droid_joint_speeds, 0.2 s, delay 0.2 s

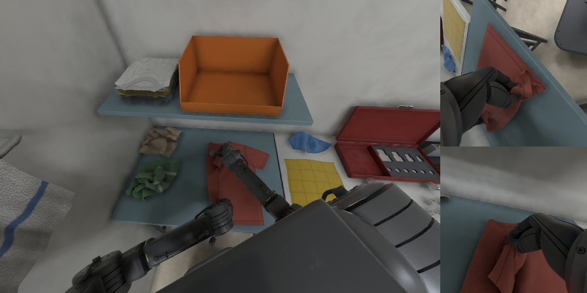R joints 4 14 -12 91 -14 -50 78, 552 -240 815, 40 27 -88, 68 -73 8, 0, tips 11 44 101, 19 47 106, 3 50 106, -11 41 103, -23 43 92. L joints 29 6 -89 100 7 -79 -25, 305 -106 815, 58 31 -75, 16 86 48, 0, tips 14 -37 103, 18 -49 106, 4 -49 104, -10 -44 102, -23 -46 92. Torso joints 811. Base. Head -26 52. Camera 121 -34 1475, 56 -27 -78, -43 -90 0

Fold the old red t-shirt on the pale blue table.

[0.06, 0.05, -0.08, 0.10, 0.01, -0.13, -0.14, 1.00, 0.000, 0.000, 0.000, 0.000, 0.000, 0.000, 0.000, 0.000, 0.000, 0.000, 0.000, 0.000, 0.000, 0.000, 0.000, 0.44, 0.09, -0.22, 0.17, 0.46, 0.20, 0.47, 1.00, 0.000, 0.000, 0.000, 0.000, 0.000, 0.000, 0.000, 0.000, 0.000, 0.000, 0.000, 0.000, 0.000, 0.000, 0.000, -0.002, 0.000, 0.000, 0.00, 0.00, 0.00]
